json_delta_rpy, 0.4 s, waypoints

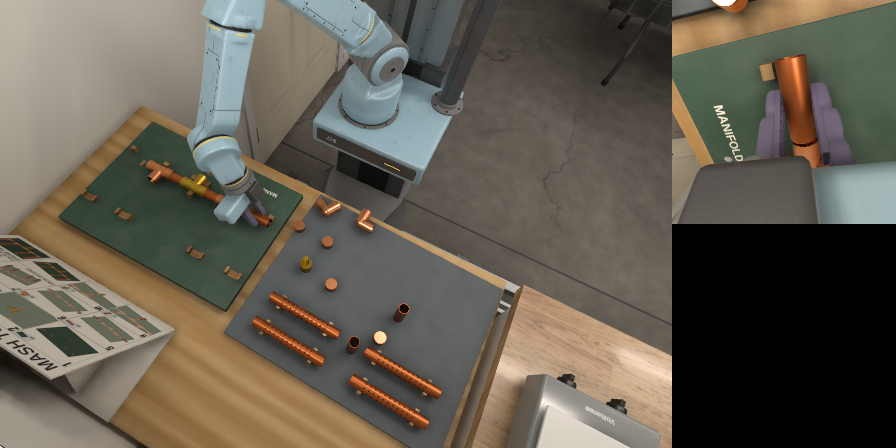R 505 -66 50, 1 41 -91, 100 -1 0, 20. Base. Camera 873 254 883, -45 -17 -88, -46 89 7

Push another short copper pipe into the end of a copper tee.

{"arm": {"position": {"x": 0.3, "y": -2.9, "z": -4.7}, "grip": 0.00}}
